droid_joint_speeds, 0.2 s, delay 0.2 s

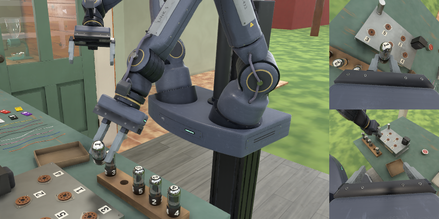R joints 6 -5 -5 124 38 47 77, 389 -166 280, 40 65 -65, 88 -48 6, 110. L joints -45 40 -40 116 -70 6 -63, 527 139 133, 58 4 -81, 48 -82 30, 29. Torso joints 518. Camera 802 693 458, -60 -73 -34, -78 63 2

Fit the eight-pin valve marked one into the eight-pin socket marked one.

[0.00, 0.01, -0.01, 0.01, 0.01, 0.00, -0.02, 0.00, -0.41, 1.23, -0.77, -0.10, 0.80, -0.73, -0.23, 1.00, 0.004]
